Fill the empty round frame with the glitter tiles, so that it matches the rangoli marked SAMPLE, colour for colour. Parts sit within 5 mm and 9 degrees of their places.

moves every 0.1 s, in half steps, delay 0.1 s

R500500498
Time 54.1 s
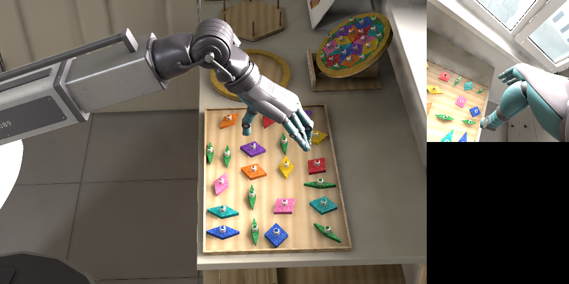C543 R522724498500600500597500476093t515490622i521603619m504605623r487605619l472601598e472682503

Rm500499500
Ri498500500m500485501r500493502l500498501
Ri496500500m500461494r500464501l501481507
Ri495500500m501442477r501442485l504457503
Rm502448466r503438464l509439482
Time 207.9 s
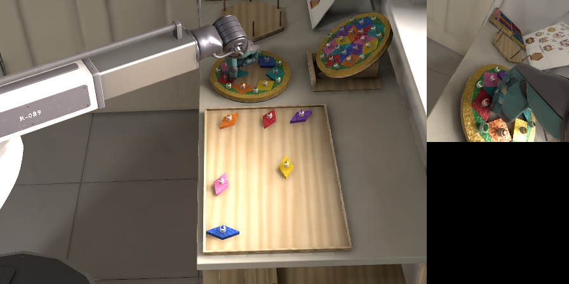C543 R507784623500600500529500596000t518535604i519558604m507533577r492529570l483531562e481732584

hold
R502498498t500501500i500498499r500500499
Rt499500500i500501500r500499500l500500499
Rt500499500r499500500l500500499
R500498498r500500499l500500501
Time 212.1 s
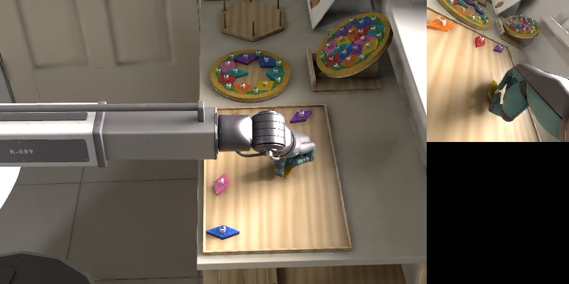C543 R532785535500600500558500582000t518534604i519560604m506536586r491531578l482532570e494733511

Rt500499499i500499499
Rt500501499i500499499m500499497r500499497l501500498
Rm500498496r500499496l501499496
R500498500t500503499i500497499m500498496
R500486500m500498496r500499496l501499496
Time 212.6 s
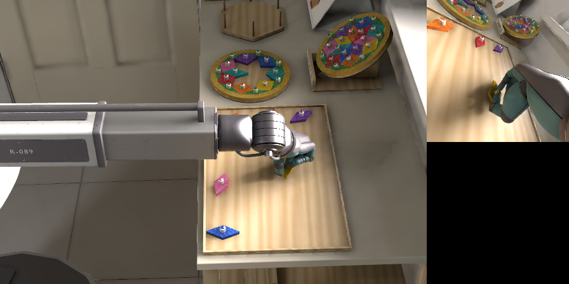C543 R532785535500600500558500582000t518535604i519559604m506536584r491530576l482532568e494733511

R500472500m500498496r500499496l501500497
R498464506500498500500t500502499m500499496r500499496
R496466516500494500500m500499497r500500496
R491476536500488500500i501497498m500500498
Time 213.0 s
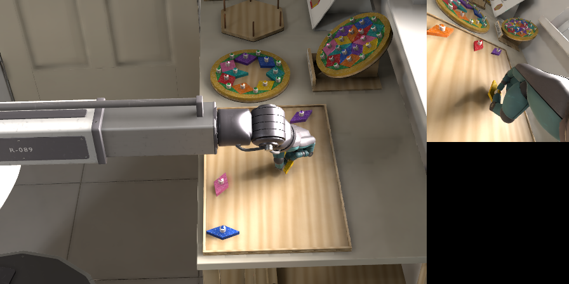C543 R532780536500600500557500582000t518536604i519559604m506533579r491529572l483531563e494729512

R487484556500484500500
R482492578502482500500
R480496593502482500500
R478498599500482500500
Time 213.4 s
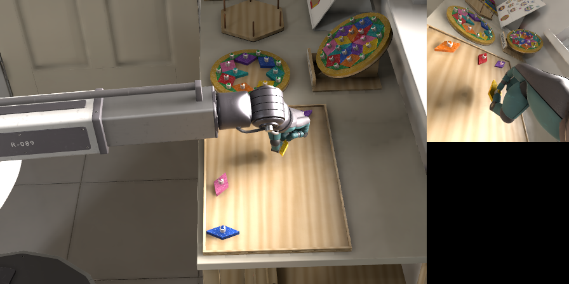C543 R529776548500600500548500587000t518536604i519559604m506533578r492529571l483531563e494726521

R478498601500482500500
R476500601502480500500
R476500601502480502500
R476500599502482502500
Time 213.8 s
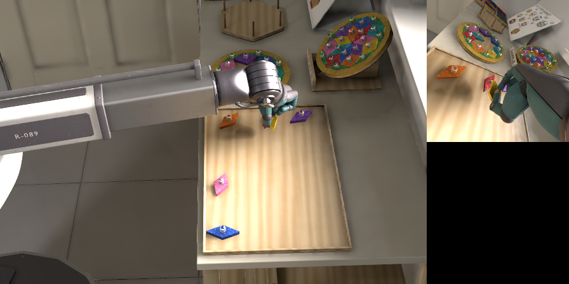C543 R525776569500600500536500593000t518536604i519559604m506533578r492529571l483531563e494726538

R478498599502482500500
R478498599502482500500
R478498601500482500500
R478500599500482500500
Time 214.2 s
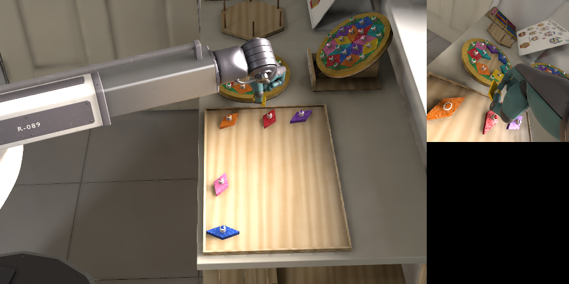C543 R520776591500600500523500597000t518536604i519559604m506533578r492529571l483531563e494726556

R478500599502482500500
R478498599502482500500
R478498597502482500500
R480502587502482500500
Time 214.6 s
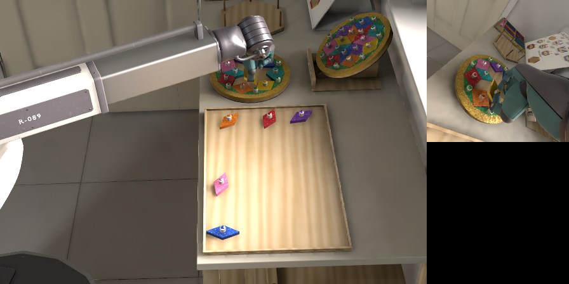C543 R516776612500600499510501600000t518536604i519559604m506533578r492529571l483531563e494725575

R484508572502482500500
R487508550502484500500
R493506530502490500500
R496504514
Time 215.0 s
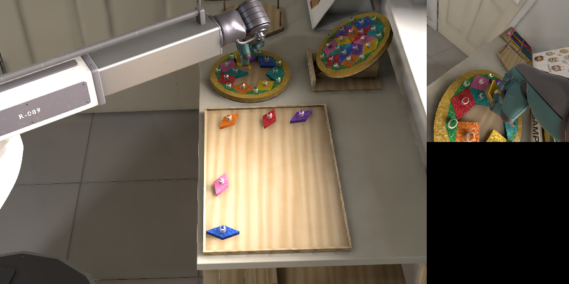C543 R512778628500600500497500600000t518536604i519559604m506533578r492529571l483531563e494727589

R500502504500498500500
hold
hold
hold
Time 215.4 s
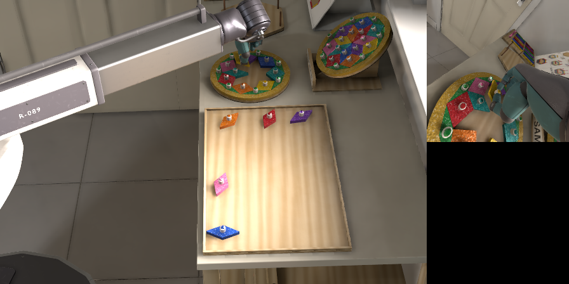C543 R512778630500600500495500600000t518536604i519559604m506533578r492529571l483531563e495727591

hold
hold
R502496498
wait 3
R502512496500502500500
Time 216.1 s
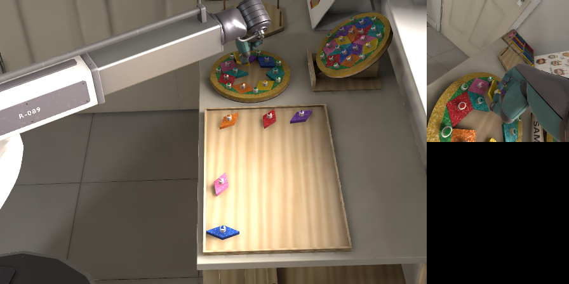C543 R512778630500600500495500600000t518536604i519559604m506533578r492529571l483531563e495727591

R502522494500504500500
R502524494
R500518498
R500514500
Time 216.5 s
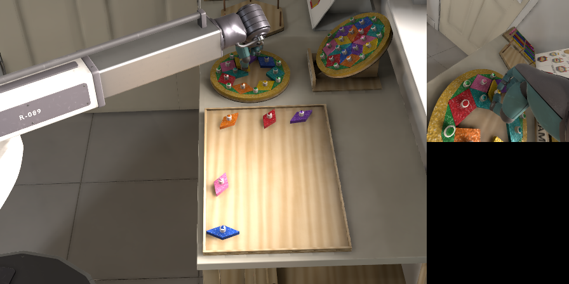C543 R512782629500600500497500600000t518536604i519559604m506533578r492529571l483531563e494730590

R500510500
R498506500
R498502502
R498500500
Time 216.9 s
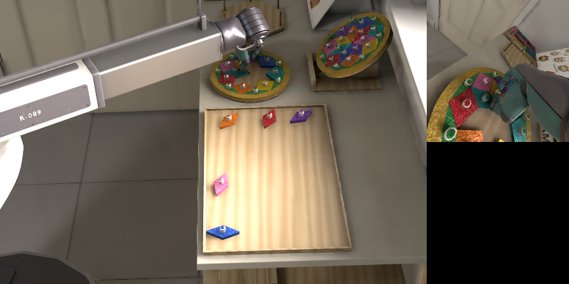C543 R512784630500600500497500600000t518536604i519559604m506533578r492529571l483531563e494732590

R500500498
hold
hold
R500498498t500501500i500498499l501500500
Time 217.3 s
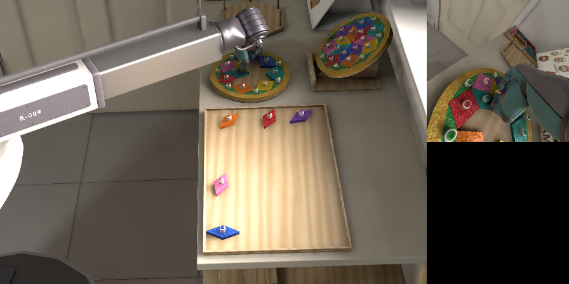C543 R511784630500600500497500600000t518536604i519559604m506533578r492529571l483531563e494732591

Rt500499500i500499500r500500499l500500499
Ri500501500r500500501l500500501
Rr500500501l500500501
R502498498t500499500i500501500r500500501
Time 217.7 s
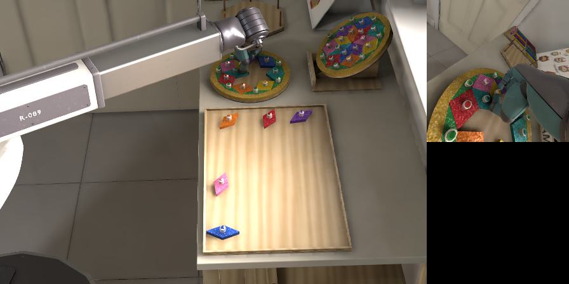C543 R511784630500600500497500600000t518535604i519560604m506533578r492529571l483531562e494732591

Rt500498500i500501500r500500499
Rt499494500i499505501m500500501r500500499
R500496498t500494501i499506501m500501503r500501503l500500503
R500484498t500496500m500501505l500500505
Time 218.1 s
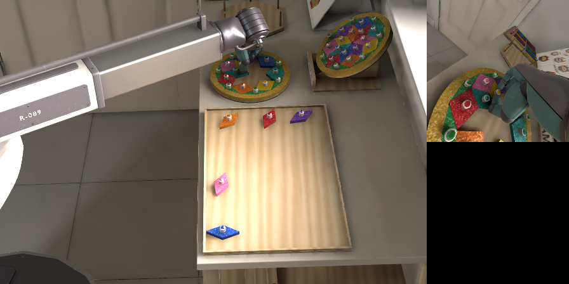C543 R511784630500600500497500600002t517531604i519563605m506533578r492530572l483531563e494732591

R500472498m500501505
R500468490502506500500m500501505r500501503l500500504
R497474478502512500500m500501503l500501502
R493486458500520502500m500501503r500501502l500501502
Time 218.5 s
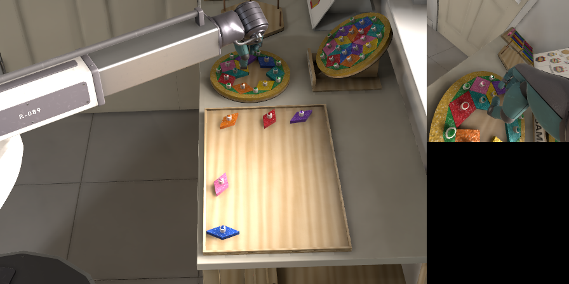C543 R511779629500600500499500600007t518529604i518566605m506535584r492531576l482531568e493728590

R488496438500528502500m500501502l500501502
R486500416500532500500m500501502l500501502
R484500400500532500500
R481500394500530500500
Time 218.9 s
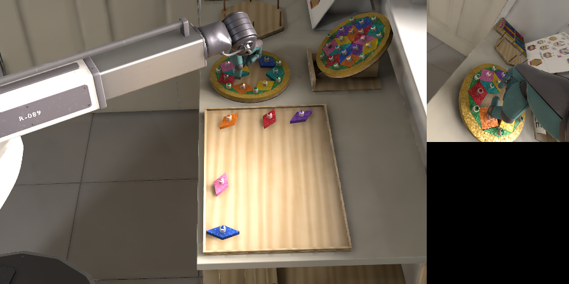C543 R508778615500600501519499598007t518529604i518566605m506536586r492532578l482532570e486727578

R481500392498530500500
R483500394498532500500
R483500396500532500500
R484506406500532500500
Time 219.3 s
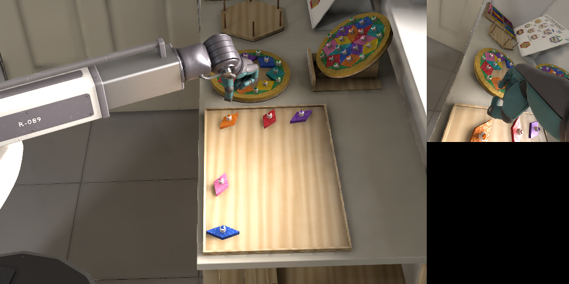C543 R504778593500600501541499591007t518529604i518566605m506536587r492532578l482532570e474727559

R486514420498530500500
R491514444498524500500
R495510464498518500500
R500504482
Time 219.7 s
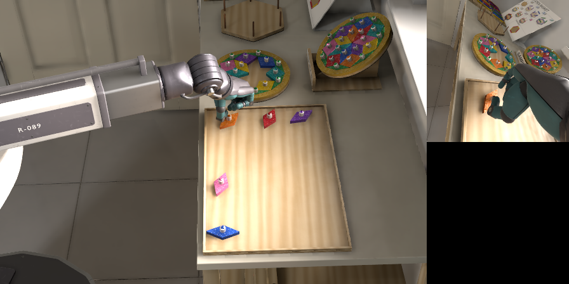C543 R501780578500600501558499581007t518529604i518566605m506536587r492532578l482532570e465729547

hold
R500500498500500502500
hold
R502502498500502500500t500502500i500498500
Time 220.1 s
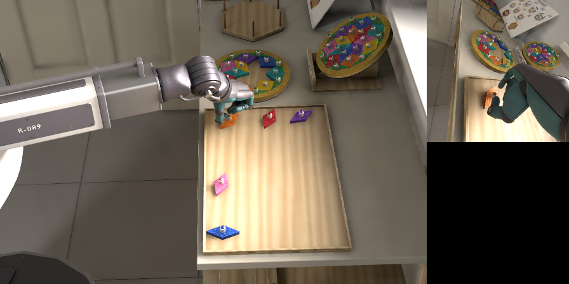C543 R501780577500600500561500580007t518529604i518566605m506536587r492532578l482532570e464729546

R502512498500508500500t500505500i500495499
R500522498500514500500
R500520498i501495499
R500512500500504500500t500502500i501495499
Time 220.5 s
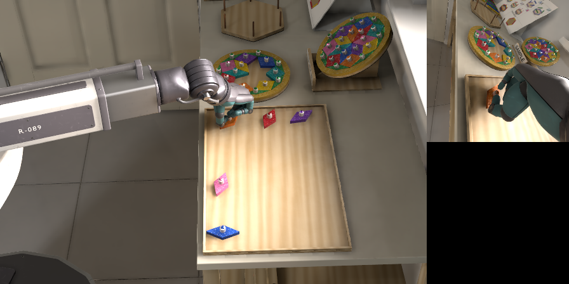C543 R501783577500600500566500575001t518533604i518562604m507536587r492532578l482532570e463731546

R502506498i501495499
Rt500502500i500496499
Rt500500499i500499499
Rt500501498i500499499m500499497r500499496l501499498
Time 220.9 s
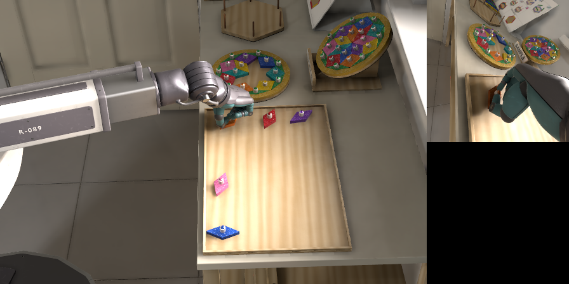C543 R501785577500600500566500575000t517534604i519558604m507536587r492532578l482532570e462733547

Rm500498496l501499496
Rt500503499i500497499m500498496r500499496
R500498500m500498496r500499496l501499497
R500486498m500499496r500499496l501500497
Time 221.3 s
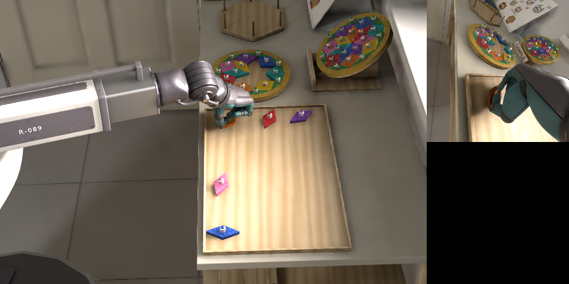C543 R501785577500600500566500575000t518535603i519558604m507534583r492531575l483531566e462733547

R502472500m500499496r500499496
R504466506500496500500r500499496l501500498
R506466518500492500500i501496498m500500497
R513476538500488500500
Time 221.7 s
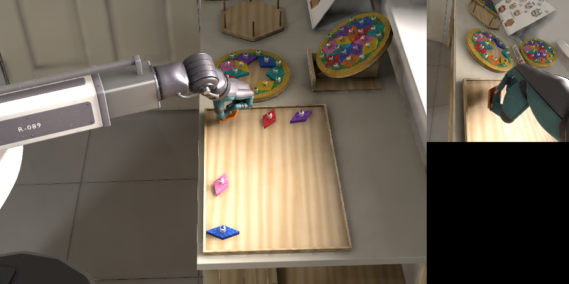C543 R502779578500600500565500576000t518535604i519558604m507533579r492530571l483531563e463729547

R521484559502482500500
R530492581502480500500
R534496595502480500500
R535498603500478500500
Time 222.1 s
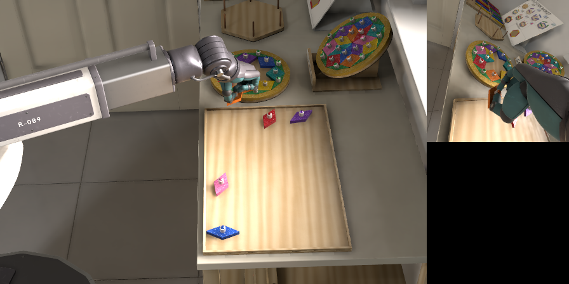C543 R507776592500600500555500584000t518535604i519558604m507533577r492529570l483531562e470726556

R535498605500478500500
R537498605502480500500
R536500601502480500500
R530504591502480500500
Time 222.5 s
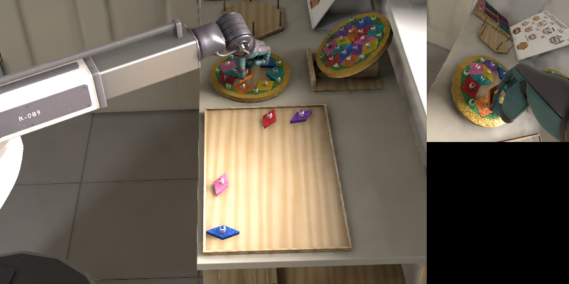C543 R514776614499600499541501591000t518535604i519558604m507533577r492529570l483531562e482725575

R526508577502480498500
R519508552502484498500
R511506532502488500500
R506504514
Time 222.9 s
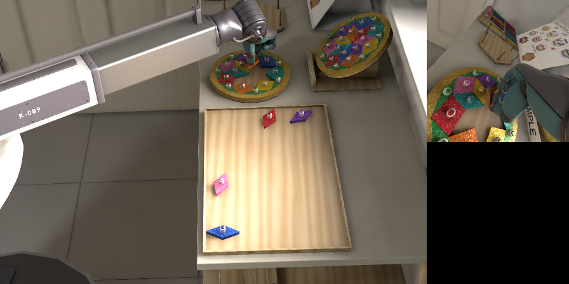C543 R519778629500600499529501596000t518535604i519558604m507533577r492529570l483531562e492727589

R502502502502498500500
hold
hold
R502510500
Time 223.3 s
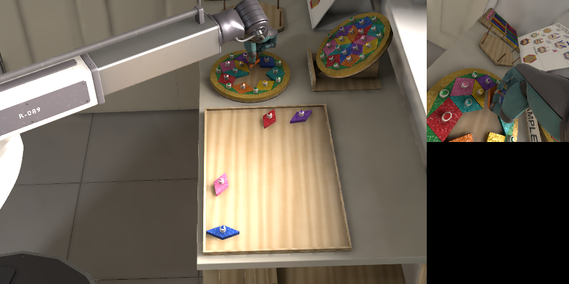C543 R519778630500600500527500596000t518535604i519558604m507533577r492529570l483531562e493727591

R502520500500502500500
R502520498
R500516498
R500512500
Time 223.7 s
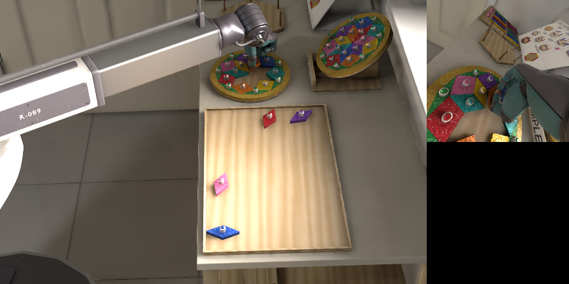C543 R520782630500600500528500596000t518535604i519558604m507533577r492529570l483531562e493730591

R500510500500498500500
R502506500
R502504502500498500500
hold
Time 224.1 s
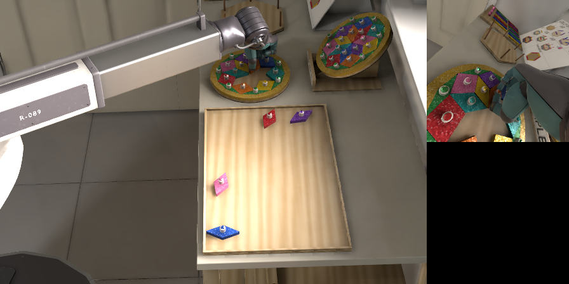C543 R520784631500600500527500596000t518535604i519558604m507533577r492529570l483531562e494732591

hold
hold
R500498498t500500499i500498499
Rt500500499i500499500r500500501l500500501
Rt500499500i500501500r500500499l501500500
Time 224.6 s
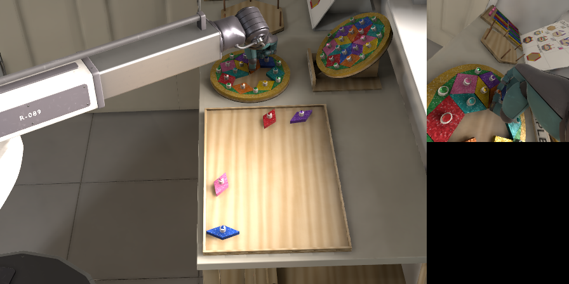C543 R520784631500600500527500596000t518535604i519558604m507533577r492529570l483531562e494732591

R500498498r500500499l501500500
Rt500499500i500501500r500500499l500500499
Rt500498500i500501500
Rt499494500i499505501m500500501r500500501l500500501
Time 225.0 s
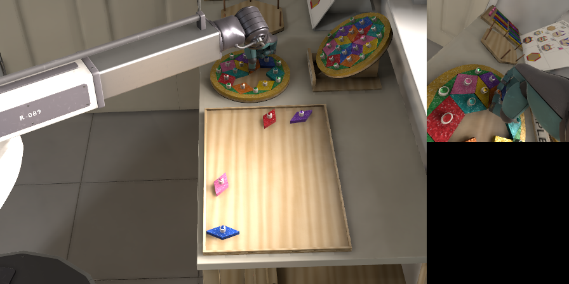C543 R519784631500600500527500596000t518534604i519560604m507533577r492529570l483530562e494732591

R502498498t500493501i499507501m500501503r499501503l500500502
R502486498t500496500r499500504
R500472496t501500500m500501503r499501503l500500502
R502468490500504500500t500501500m500501503r500501503l500501502
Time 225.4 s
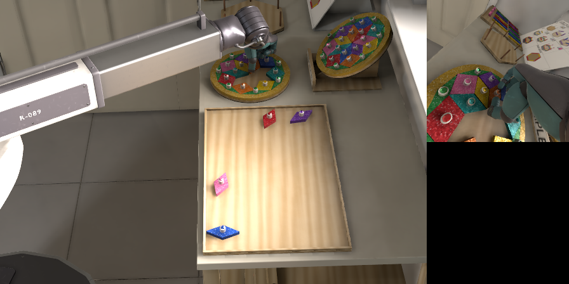C543 R520783631500600500527500596007t517528604i518566605m507534579r492530573l482530563e494731591

R504474480500508500500t500501500m500501503r500502504l500502507
R505484460500516500500m500501503
R509494440500522500500m500501503
R510498418500526500500m499501503
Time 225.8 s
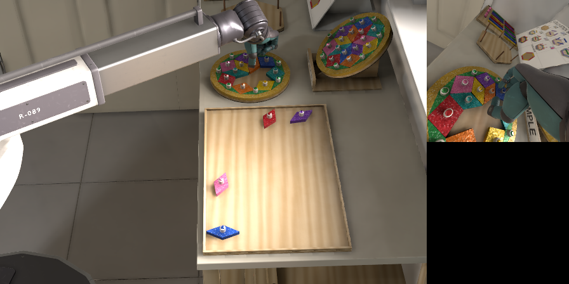C543 R520778627500600500532500595007t518529604i518567605m507535583r491531577l482532569e492727588

R514500400500526500500
R513500394500526500500m500501502
R513500392500526500500
R513500392500526500500
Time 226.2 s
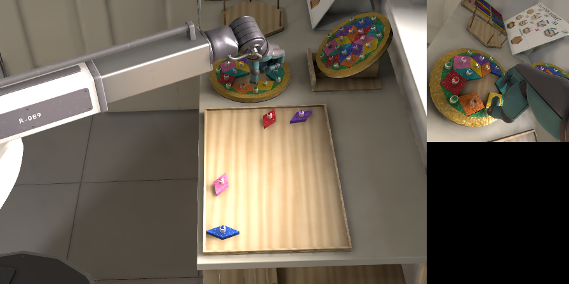C543 R522778607500600500550500587008t518529604i518567605m506536586r491532578l482532570e489727572

R515500394500526500500m500500501
R514506406498526500500
R510512420498524500500
R507514440498520500500
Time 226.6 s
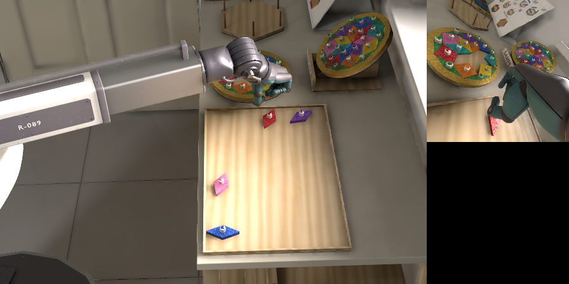C543 R525778586500600501565499576008t518529604i518567605m507537587r491532578l482532570e486728555

R505510462500516500500
R504506482
hold
R500500498
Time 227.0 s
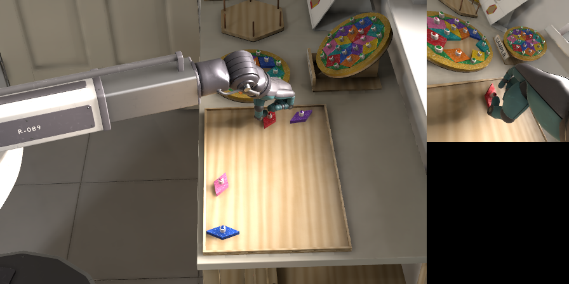C543 R526780577500600501574499568008t518529604i518567605m506536587r491532578l482532570e484730549

hold
R500500498t500501500i500498500
R500510498t500505500i500495499
R500520498
R502520498i501495499
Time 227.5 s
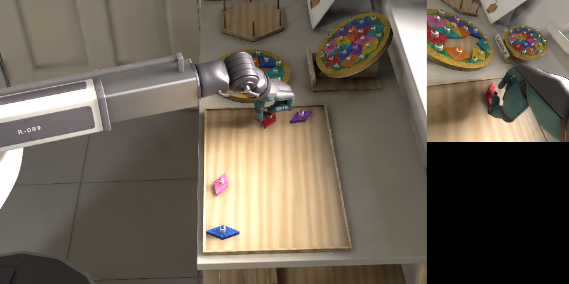C543 R526782577500600500573500568004t518531604i518564605m507536587r491532578l482532570e484730549

R502514498i501495499
R500508498t500501500i501495499
Rt500502500i501495499
Rt500499499i500499499
